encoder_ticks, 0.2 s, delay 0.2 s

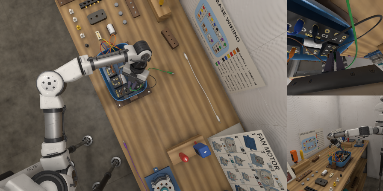R joints -44 99 102 83 -127 -103 132, 697 14 959, -57 -11 -81, 18 -98 1, 8. Torso joints 672. Base. Camera 621 -109 1943, 8 5 -100, 58 -82 0
1543,3172,3206,2995,606,872,3551,8,672,0,0,2048

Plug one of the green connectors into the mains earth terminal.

1542,3164,3210,2999,615,878,3550,0,672,0,0,2048
